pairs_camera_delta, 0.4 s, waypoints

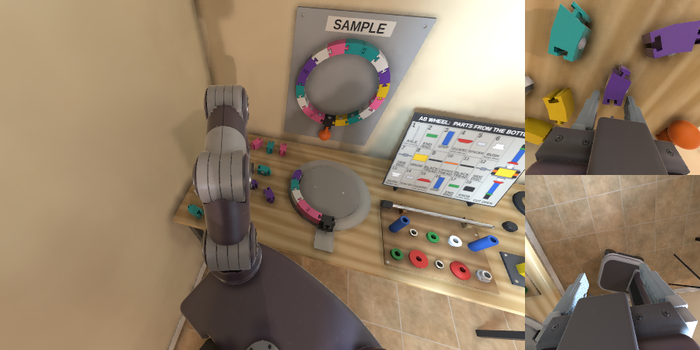R 458 487 462, 0 58 81, -25 79 -56, 94. L -79 30 894, 0 58 81, 2 81 -58, 47. Base. Head 40 54. Camera 1496, 0 -59 -81

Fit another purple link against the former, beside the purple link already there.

R: position x=+1 y=+1 z=+0 | L: position x=+0 y=+0 z=+0 rotation rx=-0.3 ry=-0.5 rz=-0.5 grip=-40 | base forward=+0 left=+0 turn_left=+0.0 | head pan=-0.2 tilt=+0.0
